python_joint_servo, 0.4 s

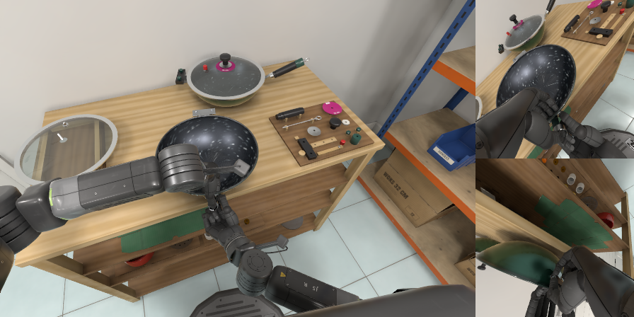R joints -3 20 -55 109 -58 -40 -97, 383 -11 70, 90 21 37, 31 28 -91, 0, tips 18 35 106, 19 55 107, 7 43 69, -10 41 62, -22 40 56. L joints 60 25 -82 115 40 -86 78, 367 -4 91, -22 -7 -97, -96 17 21, 34, tips 15 -22 124, 21 -73 125, 4 -69 125, -13 -68 121, -28 -70 109. Torso joints 387. Base. Head -10 52. Camera 64 -13 632, 60 -11 -79, -17 -98 0
right.servo_j([-0.052, 0.349, -0.968, 1.895, -1.016, -0.691, -1.697])
right.gripper.move(0.000)
right.move_thumb(0.018, 0.035, 0.106)
right.move_index(0.019, 0.055, 0.107)
right.move_middle(0.007, 0.043, 0.069)
right.move_ring(-0.010, 0.041, 0.062)
right.move_little(-0.022, 0.040, 0.056)
left.servo_j([1.039, 0.429, -1.423, 2.000, 0.695, -1.496, 1.365])
left.gripper.move(0.034)
left.move_thumb(0.015, -0.022, 0.124)
left.move_index(0.021, -0.073, 0.125)
left.move_middle(0.004, -0.069, 0.125)
left.move_ring(-0.013, -0.068, 0.121)
left.move_little(-0.028, -0.070, 0.109)
torso.move(0.387)
base.move(0.000, 0.000, 0.000)
head.move(-0.174, 0.909)

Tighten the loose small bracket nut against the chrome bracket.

right.servo_j([-0.051, 0.349, -0.968, 1.896, -1.012, -0.692, -1.700])
right.gripper.move(0.002)
right.move_thumb(0.010, 0.034, 0.106)
right.move_index(0.026, 0.057, 0.107)
right.move_middle(0.007, 0.043, 0.073)
right.move_ring(-0.010, 0.041, 0.065)
right.move_little(-0.021, 0.040, 0.059)
left.servo_j([1.036, 0.429, -1.424, 1.994, 0.700, -1.493, 1.362])
left.gripper.move(0.019)
left.move_thumb(0.013, -0.029, 0.123)
left.move_index(0.021, -0.071, 0.124)
left.move_middle(0.004, -0.066, 0.124)
left.move_ring(-0.012, -0.066, 0.120)
left.move_little(-0.027, -0.070, 0.109)
